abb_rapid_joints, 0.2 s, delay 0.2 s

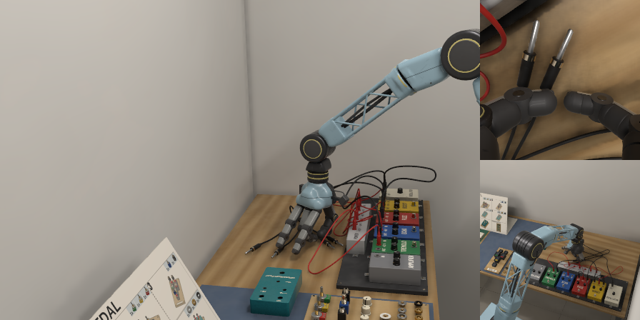R joints 10 31 5 98 -2 50 -72, 741 -72 15, 2 2 -100, 39 92 3, 6, tips 0 -15 157, 30 125 157, 0 14 160, -30 125 157. Torso joints 320. Base. Camera 241 1500 722, 41 -87 -27, -91 -41 -5
MoveAbsJ [10.4,31.0,5.1,97.7,-1.6,50.5,-71.8], vmax, fine, tool0;
g_MoveTo 6.1;
Set_thumb [0.0,-15.3,157.3];
Set_index [30.3,124.6,157.0];
Set_middle [0.0,14.1,160.3];
Set_ring [-30.3,124.6,156.9];
Set_torso [319.8];
Set_base [0.0,0.0,0.0];

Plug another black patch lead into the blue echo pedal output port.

MoveAbsJ [10.6,31.2,5.2,97.9,-1.4,50.1,-72.0], vmax, fine, tool0;
g_MoveTo 9.3;
Set_thumb [0.0,-17.8,160.3];
Set_index [30.3,124.8,157.4];
Set_middle [0.0,14.8,160.0];
Set_ring [-30.3,124.8,157.4];
